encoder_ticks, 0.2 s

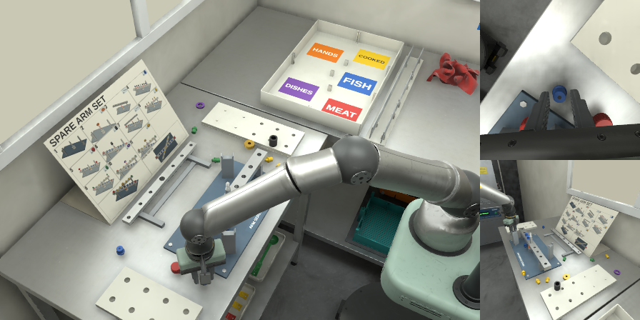R joints -43 53 -5 69 5 59 -98, 538 419 26, 0 0 -100, 71 71 0, 28. Torso joints 483. Camera 180 891 1089, 32 -60 -73, -88 -48 0
1560,2648,1990,2833,2101,2716,938,28,483

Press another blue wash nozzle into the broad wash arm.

1560,2653,1991,2838,2101,2705,939,28,483
